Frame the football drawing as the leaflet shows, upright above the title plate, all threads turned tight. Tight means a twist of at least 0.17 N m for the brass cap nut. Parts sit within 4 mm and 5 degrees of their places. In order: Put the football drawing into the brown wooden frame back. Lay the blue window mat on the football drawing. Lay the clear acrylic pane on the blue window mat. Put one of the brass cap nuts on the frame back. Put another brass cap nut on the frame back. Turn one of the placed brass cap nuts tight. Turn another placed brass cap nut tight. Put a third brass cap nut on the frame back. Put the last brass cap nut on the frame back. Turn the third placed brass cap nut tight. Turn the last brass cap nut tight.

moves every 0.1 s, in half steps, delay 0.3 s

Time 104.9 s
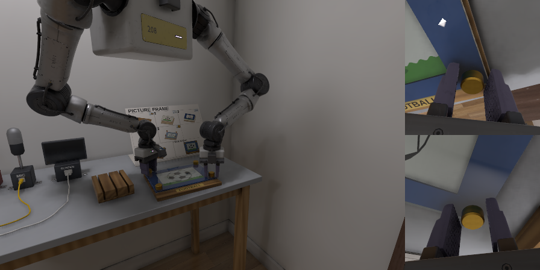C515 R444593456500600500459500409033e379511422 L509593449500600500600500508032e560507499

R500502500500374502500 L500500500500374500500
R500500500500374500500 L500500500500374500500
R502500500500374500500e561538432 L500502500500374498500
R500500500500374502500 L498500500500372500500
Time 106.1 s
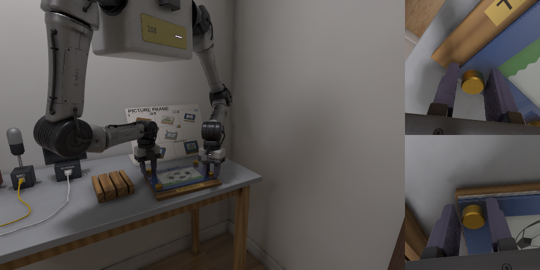C515 R444593456501600500577500564033e412533382 L509593449500600500407500537032e523522526

R502500502500372500500 L498500500500374500500
R500500500500376500500 L500500500500376500500
R500500500500396500500 L500500500500396500500
R500500500500420502467 L498500500500420500467
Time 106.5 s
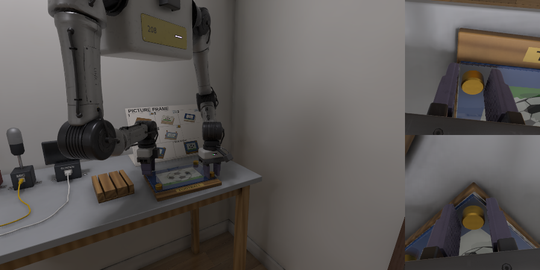C515 R444593456500600500499500600033e430535376 L509593449500600500414500450032e505526527

R500500502500454502500 L500500500502454498500
L500500500
R500500500500498500500 L500500500500498500500
hold
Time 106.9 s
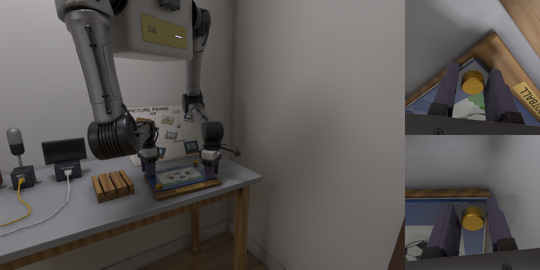C515 R444593456500600500436500577033e448534376 L509593449500600500464500407032e487527525

hold
R500500500500506500500 L500500500500506500500
R500500500500546500500 L500500500500546500500
R500500500500592500500 L500500500500592500500
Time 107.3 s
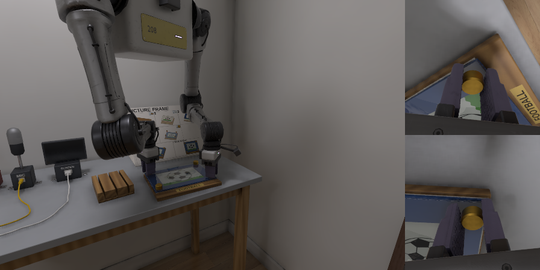C515 R444593456500600500433500575024e450533376 L509593449500600500467500405023e485528524

R500500500500620500500 L500500500500620500500
R500500500500626500500 L500500500500628500500
R500500500500628500500 L500500500500628500500
R500500500500628500500 L500500500500626500500
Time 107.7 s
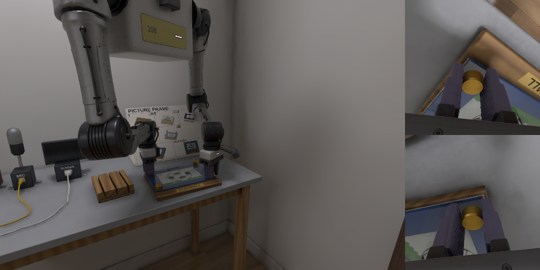C515 R444593456500600500469500595024e442534375 L509593448500600500432500427023e492527526

R500500500500626500500 L500500500500626500500
R500500498500626500500 L500500500500628500500
R500500498500626500500 L500500500500628500500
R500500498500628500500 L500500500500626500500
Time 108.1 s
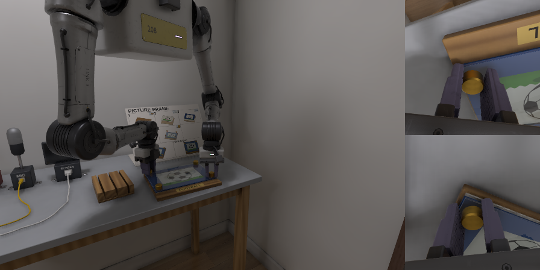C515 R444593456500600500556500583024e422535378 L509593448500600500400500508023e512524527

R500500498500626500500 L500500500500626500500
R500500498500626500500e432476549 L500500500500626500500
R500500498500626500500 L500500500500626500500
R500500498500628502500 L500500500500628500500e568474459
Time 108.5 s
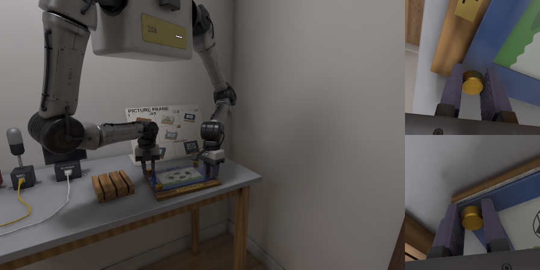C515 R444593456500600500600500508024e404532386 L509593449500600500444500583023e529521524

R500500498500628502500 L500500500500628500500
R498500498500628502500 L500500500500628500500
R498500498500626500500e456460571 L500500500500626500500
R498500498500626502500 L500500500500626500500
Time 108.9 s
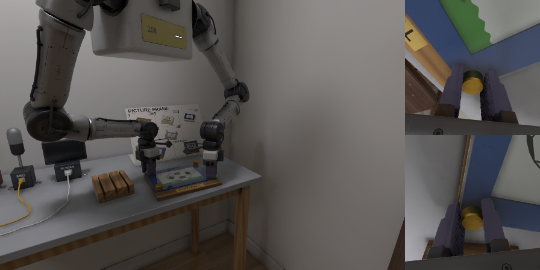C515 R444593456500600500569500428024e391526397 L509593449500600500530500595023e542516517

R498500500500626502500 L500500500500626500500
R498500500500622502500 L500500500500622500500
R498500500500582500500e487468553 L500500500500584500500
R498500500500536500500 L500500500500536500500
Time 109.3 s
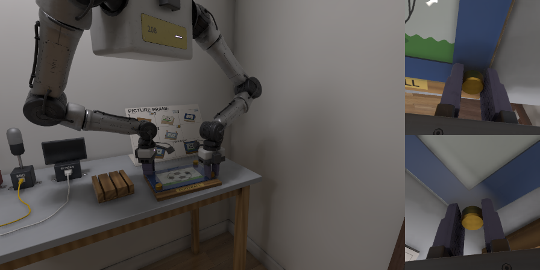C515 R444593456500600500487500401024e382517412 L509593449500600500593500537023e554511507

hold
hold
R500500500500500500500 L500500500500500500500
hold
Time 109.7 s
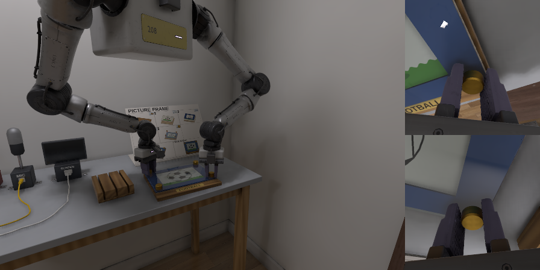C515 R444593456500600500442500418024e378511423 L509593449500600500599500489023e560507498

hold
hold
R500500500500498500510 L500500500500498500510
R500500500500498500509 L500500500500498500509
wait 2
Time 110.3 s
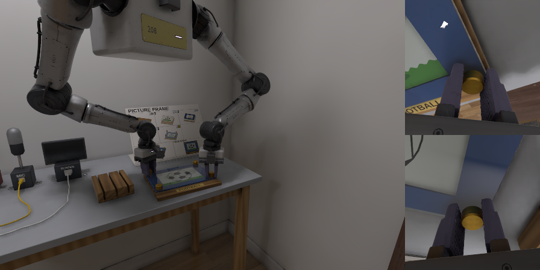C515 R444593456500600500442500419024e378510423 L509593449500600500599500489023e561506498

hold
hold
R500500502500498500500 L497500496500498500500
R500500502500464500500 L497500496500464500500
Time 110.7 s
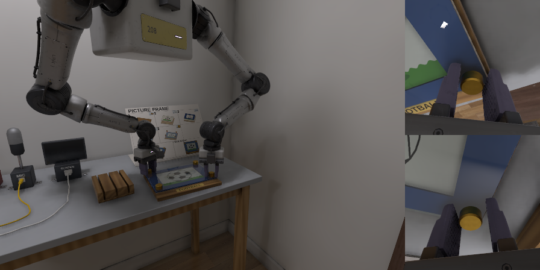C515 R444593456500600500442500418033e378511423 L509593449500600500599500489032e561506498

R500498502500416500500 L500500498500416500500
R500500498500382500500 L500500500500382500500
R500500500500374502500e533552417 L500500500500374500500
R500500500500374502500 L500500500500374500500
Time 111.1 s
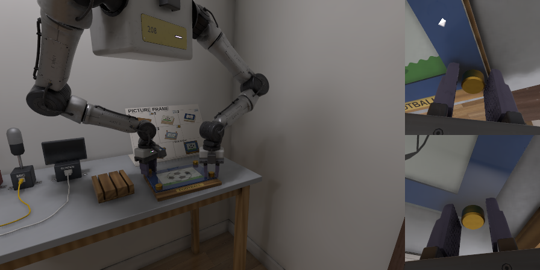C515 R444593456500600500456500410033e379511422 L509593449500600500600500505032e560507499

R502500500500372500500 L502500500500374500500
R500500500500372500500 L500500500500372500500
R500502500500372500500 L500500500500372498500
R500502500500374500500 L500500498500374498500
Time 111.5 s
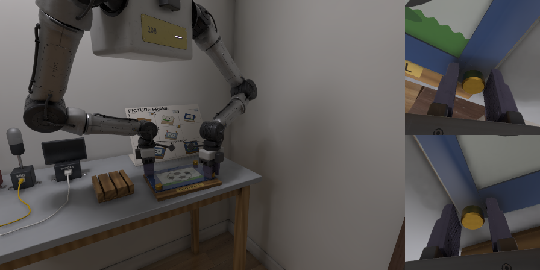C515 R444593456500600500541500409033e385521406 L509593448499600500559500581032e550513511

R500500500500374502500 L500500500500374500500
R500500500500374502500e577528443 L500500500500372500500
R502500500502374500500 L500500500500372500500
R502500500502374500500 L500500498500374500500
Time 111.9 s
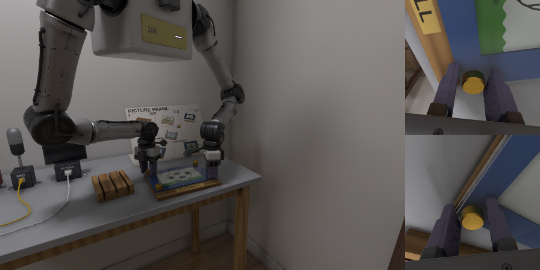C515 R444593456500600499597500476033e395529393 L509593448500600500474500597032e538518520

R500500500500372502500 L500502500500374500500
R500500502500374500500 L500500500500374500500
R500500500500374500500 L500500500500374500500
R500500500500372500500 L500500498500372498500
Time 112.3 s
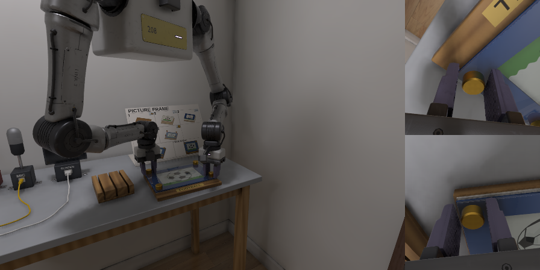C515 R444593456500600500579500561033e411534382 L509593448500600500408500540032e524522525

R500500502500372502500 L498500500502372500500
R502500502500374502500 L500500502502374500500
R500498500500376500500 L500500500500376500500
R500500500500392500500 L500500500500392498500
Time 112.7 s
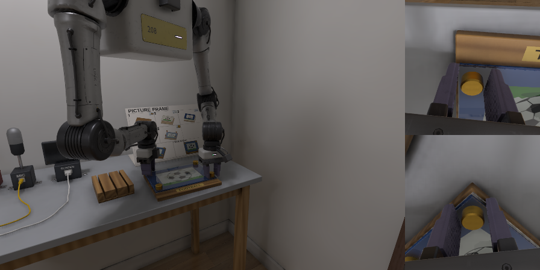C515 R444593456501600500502500600033e430535376 L509593448500600500412500453032e506526528

R500500500500414502467 L498500500500414498468
R500500500500448502500 L500500500500448500500e459500485
R500498500500478500500 L500500500500478500500
hold
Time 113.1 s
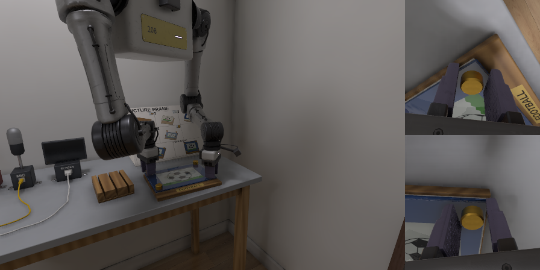C515 R444593456501600500428501570033e450533376 L509593449500600500474500403032e485528524

hold
hold
R500500502500502500500 L500500498500502500500
R500500502502536500500 L500500498500536500500
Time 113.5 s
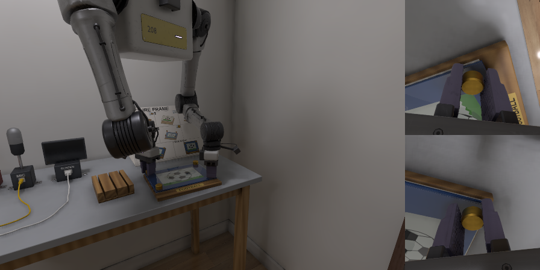C515 R444593456500600500418501557024e455532376 L509593449500600500490500400024e479528522

R501500504502584500500 L500500498500584500500
R503500504500618500500 L500500498500618500500
R502500502500628500500 L500500498500628500500
R502500500500630500500 L500500500500628500500
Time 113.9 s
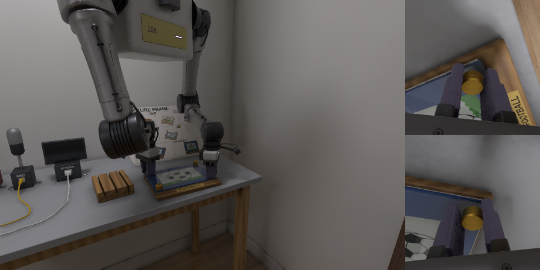C515 R444593456500600500428500569024e453532376 L509593449500600500474500403023e481528523

R502500500500630500500 L500500500500628500500
R502500498500628500500 L500500500500628500500
R502500498500626500500 L500500500500626500500
R502500498500626500500 L500500500500626500500
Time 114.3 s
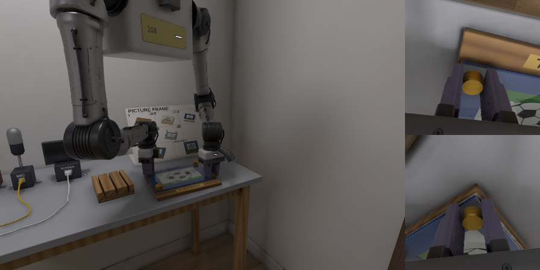C515 R444593456500600500509500600023e434535376 L509593448500600500409500459023e502526527

R502500498500628500500 L500500500500626500500
R502500498498628500500 L500500500500628500500
R499500496498626500500 L500500500500626500500
R499500496498626500500 L500500500500626500500
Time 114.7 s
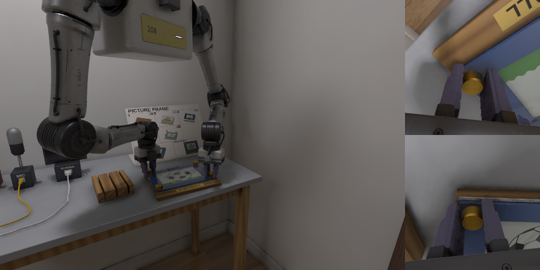C515 R444593456500600500583500556023e415534381 L509593448500600500411500546023e520523526

R499500496500626500500 L500500500500626500500
R500500498500626500500 L500500500500626500500
R500500498500626500500 L500500500500626500500
R498500498500628502500e449464566 L500500500500628500500
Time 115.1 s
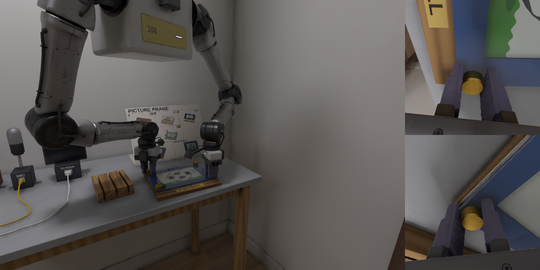C515 R444593456500600500595500470023e398530391 L509593449500600500480500598023e535519521

R498500498500628502500 L500500498500628500500e562472448
R498500498500628502500 L500500498500628500500
R498500498500626502500 L500500498500626500500
R498500498500626500500 L500500498500626500500
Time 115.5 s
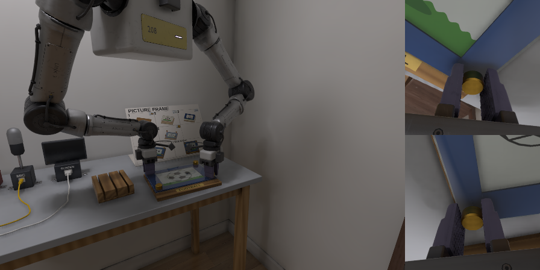C515 R444593456500600500536500407023e386522404 L509593449500600500564500577023e547514513

R498500500500624500500e482450581 L500500498500624500500
R498500500500592502500 L500500498500592500500
R498500500500544502500 L500500498500544500500
hold
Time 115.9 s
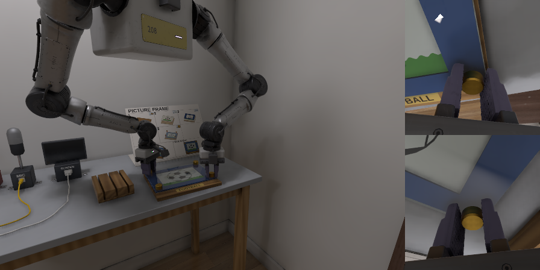C515 R444593456501600500450500414023e379513420 L509593449500600500600500498023e559508501

hold
R500500498500500500500
hold
hold
hold
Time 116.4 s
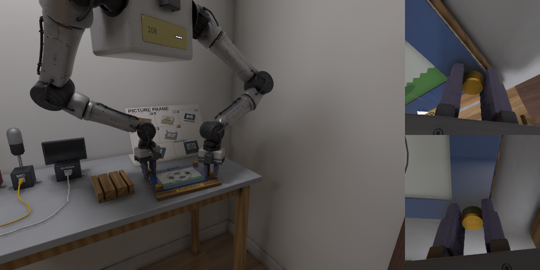C515 R444593456500600500426500433023e378508428 L509593449500600500595500468023e563505494

hold
R500500500500498500510 L500500498500500500510
R500500500500498500509 L500500498500500500509
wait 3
R503498504
R501498504500472500500 L500500500500472500500
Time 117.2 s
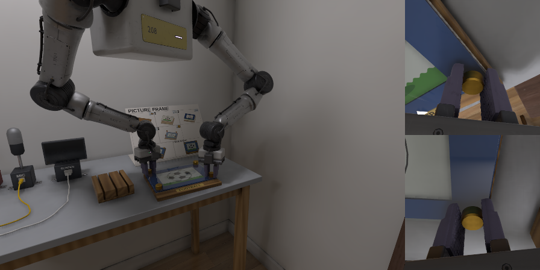C515 R444594456500600500425500433027e378508428 L509593449500600500595500468023e563505494

R500498502500424500500 L500500500500426500500
R500500500500386500500 L498500502500388500500
R500500500500374500500e525554414 L498500502500374500500
R500500500500374502500 L500500500500374500500
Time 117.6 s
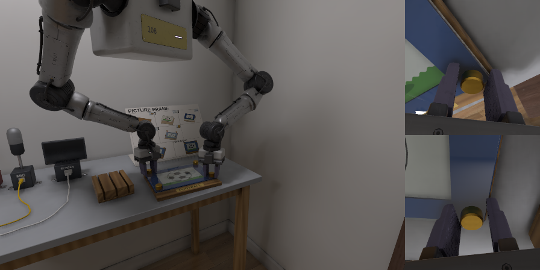C515 R444593456500600500430500429033e378508427 L509593448500600500597500474032e562505495

R500502500500372502500 L502500500500372500500
R500502500502374500500 L500500500500374500500
R500500500502374500500 L498500500500372500500
R500500500500374500500e556540431 L500500500500374498500
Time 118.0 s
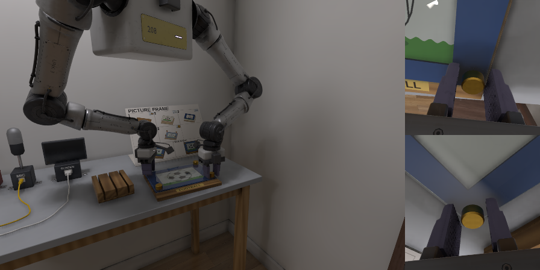C515 R444593456500600500506500400032e382518411 L509593449499600500584500554032e553511507

R500500500500372500500 L500500500500374498500
R500500500500374500500 L500500500500374500500
R500500500500374502500 L500502498500372500500
R502500502500372500500 L500502500500372500500
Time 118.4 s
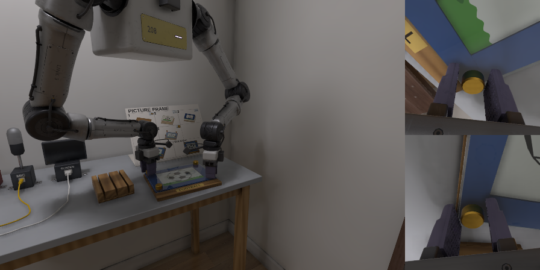C515 R444593456500600500582500442032e392527396 L509593448500600500510500599032e542517517

R502500502500372500500 L500500500500374500500
R500500500500374500500 L500500500500374500500
R500500500500374502500 L500500498500374498500
R500500500500374502500 L500500500500374498500
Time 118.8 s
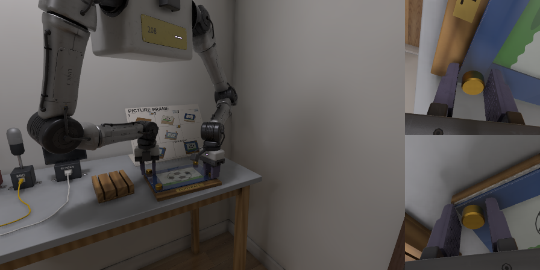C515 R444593456500600500596500528032e406532385 L509593448500600500429500570032e528521524

R500500502500374500500 L500500500500374500500
R500500500500374500500 L500500500500372500500
R500500500500372500500 L500500500500372500500
R502500500500374502500 L498500500500374500500
